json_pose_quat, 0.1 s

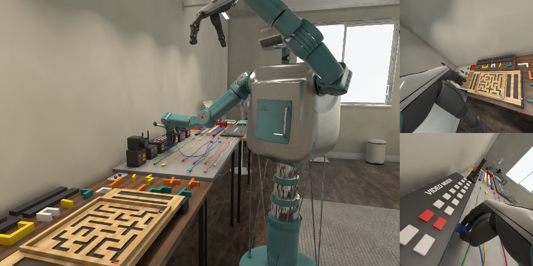R 254 -762 49, 8 -14 -99, -81 -58 2, 11, tips 11 37 123, 21 63 126, 3 62 125. L 558 99 574, 0 0 -100, -100 0 0, 96, tips 15 12 123, 21 -106 124, 4 -106 125. Base. Camera 1067 794 436, -55 -81 -18, -83 56 0
{"right": {"position": [0.254, -0.762, 0.049], "rotation": [0.044, 0.887, -0.455, 0.065], "gripper": 0.011, "thumb": [0.011, 0.037, 0.123], "index": [0.021, 0.063, 0.126], "middle": [0.003, 0.062, 0.125]}, "left": {"position": [0.558, 0.099, 0.574], "rotation": [0.001, 0.707, -0.707, 0.000], "gripper": 0.096, "thumb": [0.015, 0.012, 0.123], "index": [0.021, -0.106, 0.124], "middle": [0.004, -0.106, 0.125]}, "base": [0.000, 0.000, 0.000]}

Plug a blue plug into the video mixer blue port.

{"right": {"position": [0.256, -0.760, 0.048], "rotation": [0.041, 0.889, -0.451, 0.070], "gripper": 0.000, "thumb": [0.017, 0.056, 0.115], "index": [0.020, 0.045, 0.119], "middle": [0.004, 0.053, 0.122]}, "left": {"position": [0.559, 0.099, 0.574]}}
